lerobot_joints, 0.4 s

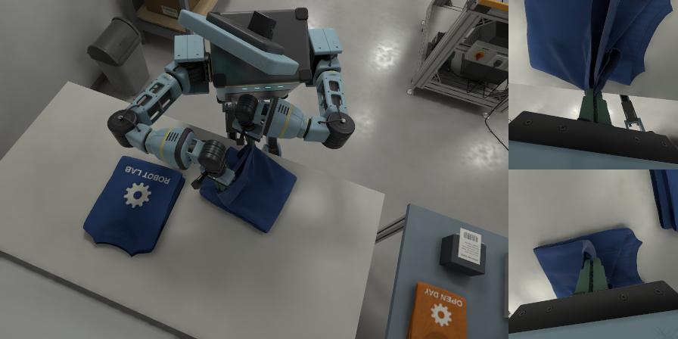R joints 124 44 -84 111 -88 91 104, 496 -176 146, 10 6 -99, -59 -80 -11, 3. L joints 124 0 -82 112 -85 103 75, 327 -49 148, 6 10 -99, -60 -79 -11, 3. Torso joints 363. Base. Camera 906 -141 1159, -42 8 -91, 11 99 4
{"right_j1.pos": 124.2, "right_j2.pos": 43.6, "right_j3.pos": -84.4, "right_j4.pos": 111.1, "right_j5.pos": -88.5, "right_j6.pos": 91.1, "right_j7.pos": 104.5, "right_grip.pos": 3, "left_j1.pos": 123.9, "left_j2.pos": 0.2, "left_j3.pos": -81.9, "left_j4.pos": 112.1, "left_j5.pos": -84.6, "left_j6.pos": 102.6, "left_j7.pos": 75.1, "left_grip.pos": 3, "t1.pos": 362.6, "forward.pos": 0.0, "left.pos": 0.0, "turn_left.pos": 0.0}

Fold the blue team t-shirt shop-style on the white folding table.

{"right_j1.pos": 118.9, "right_j2.pos": 50.9, "right_j3.pos": -84.6, "right_j4.pos": 116.8, "right_j5.pos": -92.2, "right_j6.pos": 84.5, "right_j7.pos": 102.4, "right_grip.pos": 0, "left_j1.pos": 122.5, "left_j2.pos": -6.1, "left_j3.pos": -87.6, "left_j4.pos": 109.7, "left_j5.pos": -88.8, "left_j6.pos": 101.8, "left_j7.pos": 78.6, "left_grip.pos": 0, "t1.pos": 362.6, "forward.pos": 0.1, "left.pos": 0.1, "turn_left.pos": 0.0}
